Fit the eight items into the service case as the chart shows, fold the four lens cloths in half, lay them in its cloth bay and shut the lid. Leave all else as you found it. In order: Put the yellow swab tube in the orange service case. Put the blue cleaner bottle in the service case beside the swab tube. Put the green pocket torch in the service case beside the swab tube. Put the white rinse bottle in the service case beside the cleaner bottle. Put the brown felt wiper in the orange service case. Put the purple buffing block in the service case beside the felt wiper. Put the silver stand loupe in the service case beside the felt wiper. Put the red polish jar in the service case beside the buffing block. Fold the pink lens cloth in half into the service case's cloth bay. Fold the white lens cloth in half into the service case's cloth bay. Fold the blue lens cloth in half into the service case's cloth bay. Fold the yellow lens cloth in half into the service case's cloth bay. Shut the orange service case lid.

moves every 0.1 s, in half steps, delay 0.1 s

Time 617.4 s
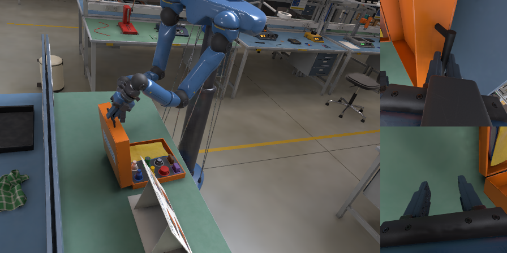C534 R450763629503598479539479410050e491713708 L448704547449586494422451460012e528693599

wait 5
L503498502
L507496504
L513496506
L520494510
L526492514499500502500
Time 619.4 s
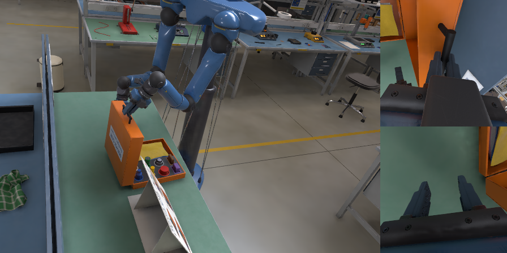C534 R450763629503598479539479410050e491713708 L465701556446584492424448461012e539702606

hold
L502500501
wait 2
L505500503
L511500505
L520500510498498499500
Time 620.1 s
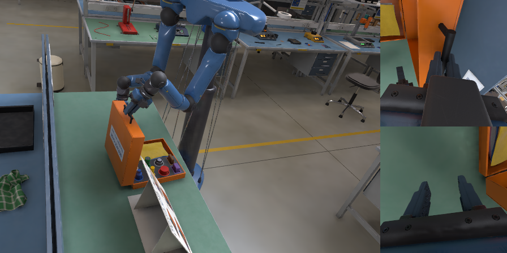C534 R449763629503598479539479410050e491713708 L466701557446584492424448461012e540703606

L528502513497496498500
L536502518494496499500
L544504520494496499500
L549506524494496499500
L552510526492496497496
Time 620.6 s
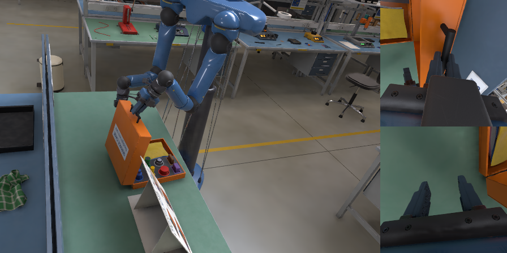C534 R449763629503598479539479410050e491713708 L476702561447584487425447461011e545706611

L552512526493496496508
L552514526495496497500
L552516526495496497500
L551518525493494496500
L549522524493494496500
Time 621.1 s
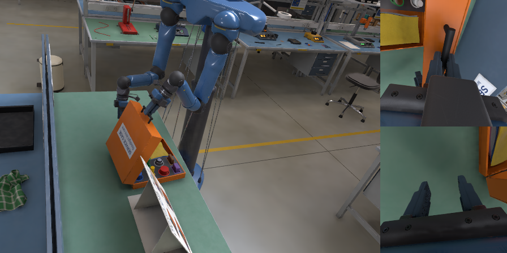C534 R449763629503598479539479410050e491713708 L490705568450584479425446462012e556712622

L549524524495496497500
L549526524496496495500
L547528523495496492500
L546530522495496492500
L546532522496496491500
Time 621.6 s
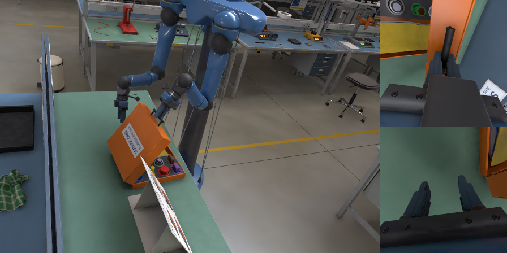C534 R450763629503598479539479410050e491713708 L503712575455585473424447461012e568714636

L544534520496496491500
L544534520495496492500
L542536519495496492500
L542538519495496492500
L539540520497496493500
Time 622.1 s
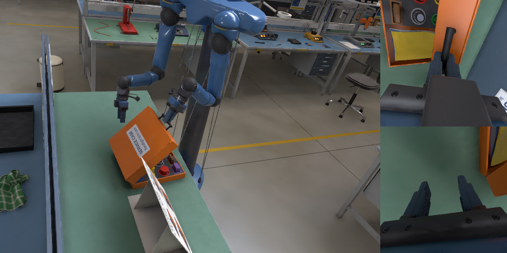C534 R449763629503598479539479410050e491713708 L515722581462587468422451460011e580713650

L538542519497496493500
L536542518495496492500
L534544517495496492500
L533546516497496493500
L533548516497496493500
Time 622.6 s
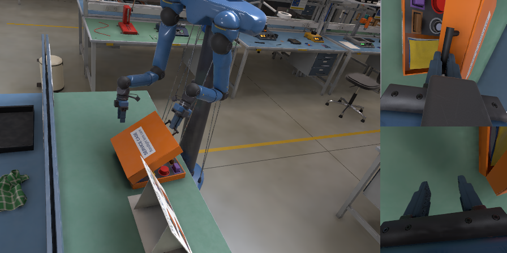C534 R450763629503598479539479410050e491713708 L526734586469587462421455459012e592708664

L531548515494496494500
L529548514494496494500
L528550513496496495500
L526550511496496495500
L521552511495496497500
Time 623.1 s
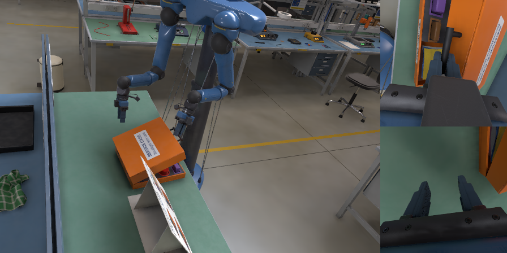C534 R450763629503598479539479410050e491713708 L533748589475587457420457459012e601702673

L520552510496498500500
L518552509494498501500
L516552508493496500500
L515550507493496500500
L511546505494498501500
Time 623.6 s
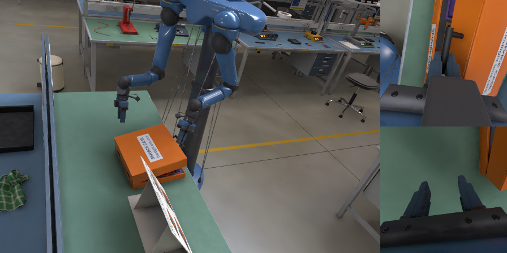C534 R450763629503598479539479410050e491713708 L539763592477584451421454459011e607697676

L508540505497498501500
L507534504497498501500
L505530503497498501500
L503524502
L503520502498500499500
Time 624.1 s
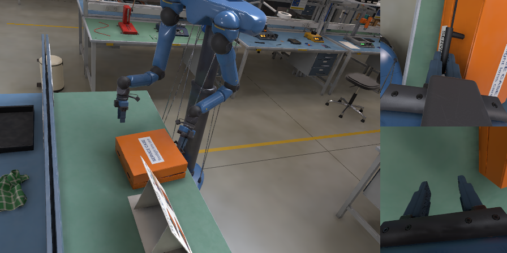C534 R450763629503598479539479410050e491713708 L540773593476581447422451460012e609697676

L503518502
L503516502499498497500
L502512501
L502508501
hold
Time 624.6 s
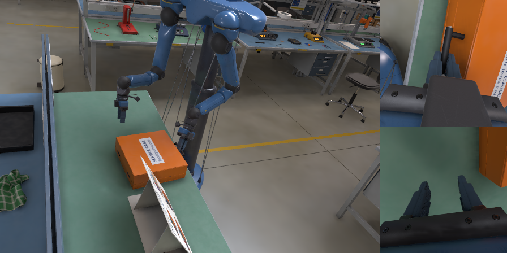C534 R450763629503598479539479410050e491713708 L541776593477581446422451460012e609697674

hold
L502506501501500498511
L502504501
hold
L502502501
L501492503
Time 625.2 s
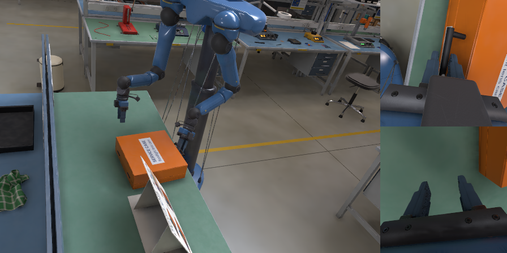C534 R450763629503598479539479410050e491713708 L541776593477581446422451460023e610698673

L501488506
R499498502 L501488506
R501498503500500500506 L503488507
R501496506 L505482510
R501494506500500500513 L507474516502500501503
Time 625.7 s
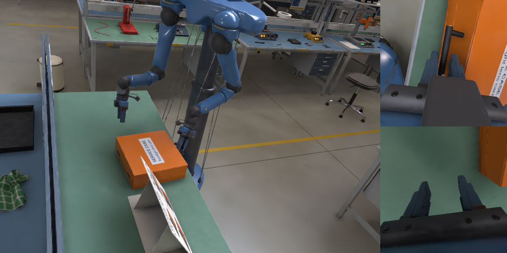C534 R449763630503598479539479410050e491713709 L541774594477581446422452460023e612696673

R500492507 L505470518
R499490509500500500509 L503466518500500500514
R500490512 L491458514503502499500
R501490510500500500508 L477448507507502497517
R500490512 L464442501509502496500
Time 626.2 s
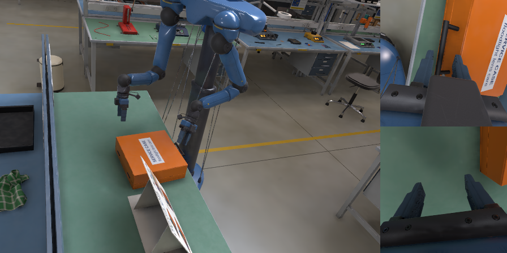C534 R450761632503598479539479410072e492714710 L542765599477582447422452460037e620693670

R498490511500500500507 L456438498511504497521
R498490511 L454436497511504497500
R500490512500500500505 L454434497509504496520
R501492510 L456436498509504496500
R501494506 L462442497509504496508
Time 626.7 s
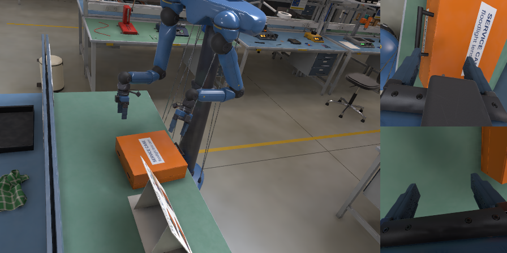C534 R449758635503598479539479410092e493714712 L531748598478587456419458458086e614699662

R501494503 L471456498508504498500
R501496503 L479472499506502499500
L491488499
L498496499
hold
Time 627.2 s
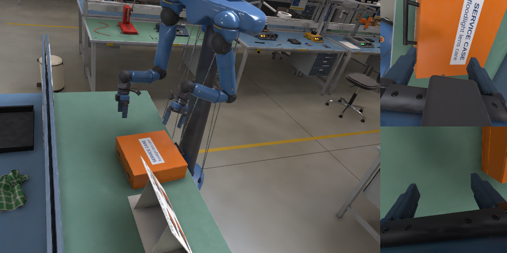C534 R450757636503598479539479410092e494714713 L524737598478590462417462458094e604706657

hold
hold
hold
L498500499
L498502499
hold
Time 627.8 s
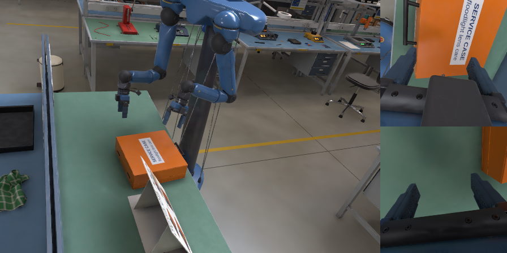C534 R450757636503598479539479410092e494714713 L523737598478590462418462458094e604706657

hold
hold
hold
hold
hold
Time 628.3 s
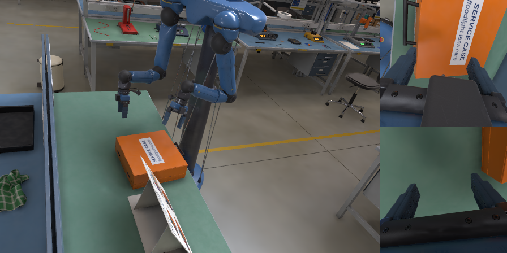C534 R450757636503598479539479410092e494714713 L523738598478590462418462458094e604706657

hold
hold
hold
hold
hold
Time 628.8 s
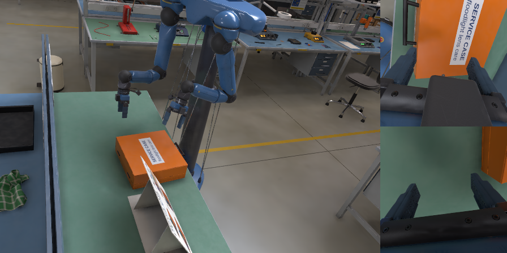C534 R450757636503598479539479410092e494714713 L523738598478590462418462458094e604706657

done
